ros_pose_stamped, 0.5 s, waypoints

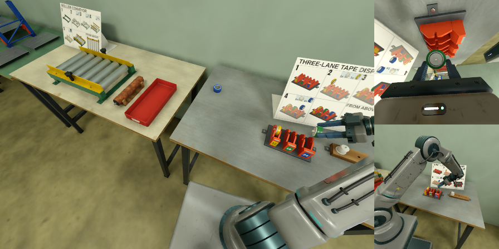R 504 -238 125, 12 72 -68, -99 17 1, 47. Base. Camera -7 172 665, 56 18 -81, 31 -95 0
pose: {position: {x: 0.5035, y: -0.2381, z: 0.1253}, orientation: {x: -0.589, y: 0.703, z: 0.261, w: 0.301}}
gripper: {position: 0.0472}
base: {forward: 0.0000, left: 0.0000, turn_left: 0.000}

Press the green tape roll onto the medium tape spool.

pose: {position: {x: 0.5060, y: -0.1764, z: 0.1090}, orientation: {x: -0.571, y: 0.659, z: 0.316, w: 0.373}}
gripper: {position: 0.0372}
base: {forward: -0.0001, left: 0.0000, turn_left: 0.000}
